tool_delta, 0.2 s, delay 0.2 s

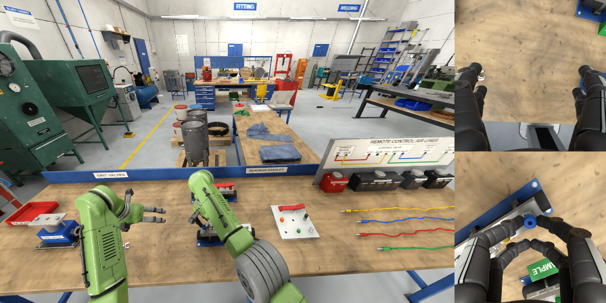R -92 638 403, 0 100 0, -89 0 46, 13, tips 19 -14 146, 18 15 146, -18 6 143, -18 -7 144. L -338 577 375, 7 92 38, 98 -15 17, 126, tips 18 74 147, 18 -74 147, -18 -74 147, -18 74 147. Base. Camera 734, 0 54 84, 100 0 0

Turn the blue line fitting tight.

R502508499500500450505t500497500i500503500m500503500r500498500 L500500500 B500500500
